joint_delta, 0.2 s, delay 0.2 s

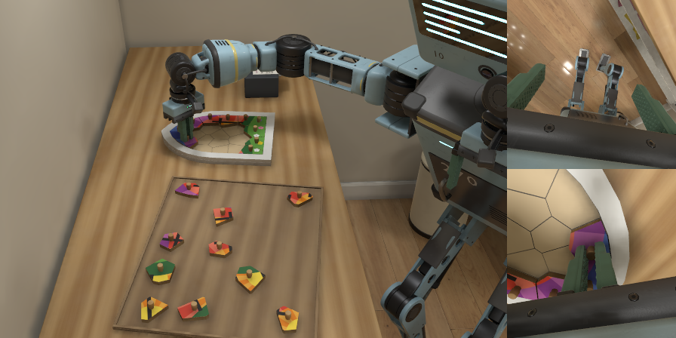R joints 120 85 -88 64 -90 90 -115, 413 -718 39, 1 0 -100, 100 8 1, 11. L joints 139 27 -61 114 -58 115 -81, 350 107 289, 0 0 -100, 0 -100 0, 110. Torso joints 335. Base. Camera 1142 413 915, -52 -61 -60, -75 66 -1

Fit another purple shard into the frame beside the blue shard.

R498498499501497499502516 B500500500
